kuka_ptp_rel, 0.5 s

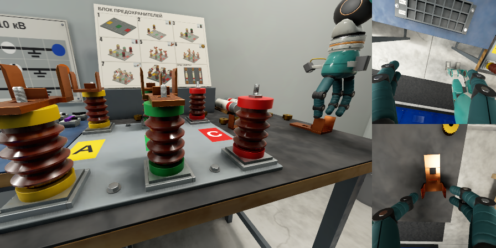R joints 90 124 -84 106 -72 71 -84, 350 -564 61, 0 -1 -100, -8 -100 1, 59, tips 0 -39 146, 12 38 146, -12 38 147. L joints 132 92 -77 85 -71 115 -64, 478 406 298, -1 0 -100, 0 -100 0, 126, tips 0 75 145, 12 -74 147, -12 -74 147. Torso joints 394. Base. Camera 180 -43 144, 85 -44 -29, -46 -89 0

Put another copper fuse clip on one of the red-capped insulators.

R: PTP_REL {A1 -1.79, A2 -1.31, A3 -1.86, A4 0.13, A5 -0.76, A6 -3.84, A7 0.38}
R: GRIP(48.3)
R: SET_thumb({thumb_x 0.0, thumb_y 6.5, thumb_z 0.0})
R: SET_index({index_x 0.0, index_y -6.5, index_z 0.0})
R: SET_middle({middle_x 0.0, middle_y -6.6, middle_z 0.0})
L: PTP_REL {A1 0.01, A2 0.05, A3 0.01, A4 0.05, A5 0.01, A6 0.00, A7 0.00}
